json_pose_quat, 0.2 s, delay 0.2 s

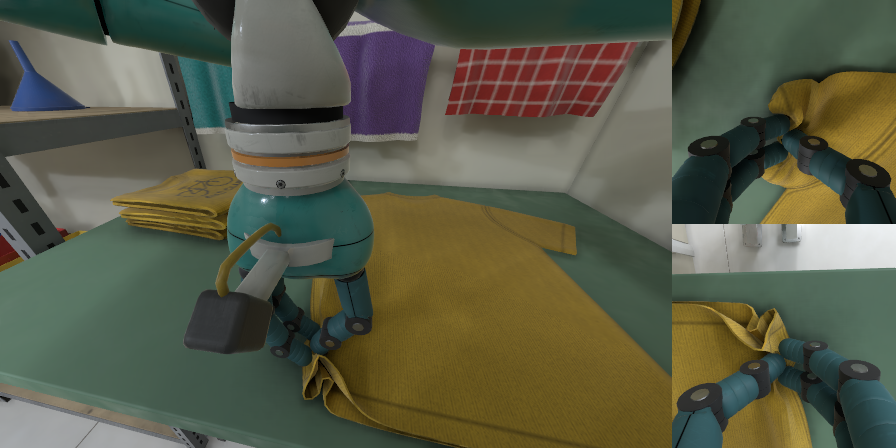R 314 58 879, 1 -1 -100, -2 100 -1, 0, tips 0 -8 145, 12 4 147, -12 2 146. L 573 130 880, -1 0 -100, 53 -85 0, 0, tips 0 8 145, 12 -4 147, -12 -4 146. Base. Head 10 30. Camera 197 16 1065, 85 15 -50, 17 -98 0
{"right": {"position": [0.314, 0.058, 0.879], "rotation": [0.003, -0.012, 1.000, -0.003], "gripper": 0.000, "thumb": [0.000, -0.008, 0.145], "index": [0.012, 0.004, 0.147], "middle": [-0.012, 0.002, 0.146]}, "left": {"position": [0.573, 0.130, 0.880], "rotation": [0.001, 0.961, 0.277, -0.003], "gripper": 0.000, "thumb": [0.000, 0.008, 0.145], "index": [0.012, -0.004, 0.147], "middle": [-0.012, -0.004, 0.146]}, "base": [0.000, 0.000, 0.000], "head": [0.176, 0.524]}

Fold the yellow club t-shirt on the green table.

{"right": {"position": [0.314, 0.059, 0.892], "thumb": [0.000, 0.015, 0.133], "index": [0.012, -0.014, 0.137], "middle": [-0.012, -0.013, 0.138]}, "left": {"position": [0.574, 0.130, 0.895], "thumb": [0.000, -0.015, 0.133], "index": [0.012, 0.014, 0.137], "middle": [-0.012, 0.013, 0.138]}}
